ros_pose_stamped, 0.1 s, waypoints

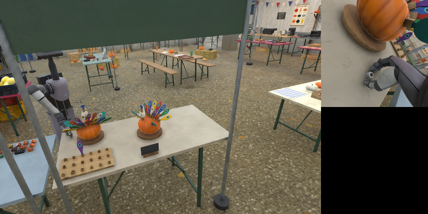R 530 -195 15, 0 0 -100, 100 -6 0, 28, tips 13 19 105, 20 59 105, 6 60 105, -8 34 55. Base. Camera 2092 -711 936, -60 68 -43, 76 64 -5
pose: {position: {x: 0.5298, y: -0.1947, z: 0.0148}, orientation: {x: 0.729, y: 0.685, z: 0.000, w: 0.001}}
gripper: {position: 0.0278}
thumb: {thumb_x: 0.0128, thumb_y: 0.0192, thumb_z: 0.1046}
index: {index_x: 0.0201, index_y: 0.0594, index_z: 0.1051}
middle: {middle_x: 0.0057, middle_y: 0.0597, middle_z: 0.1049}
ring: {ring_x: -0.0084, ring_y: 0.0336, ring_z: 0.0552}
base: {forward: 0.0000, left: 0.0000, turn_left: 0.000}

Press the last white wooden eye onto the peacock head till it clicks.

pose: {position: {x: 0.5299, y: -0.1945, z: 0.0131}, orientation: {x: 0.729, y: 0.685, z: 0.000, w: 0.001}}
gripper: {position: 0.0279}
index: {index_x: 0.0201, index_y: 0.0600, index_z: 0.1053}
middle: {middle_x: 0.0058, middle_y: 0.0599, middle_z: 0.1049}
ring: {ring_x: -0.0084, ring_y: 0.0336, ring_z: 0.0553}
base: {forward: -0.0003, left: -0.0004, turn_left: 0.000}
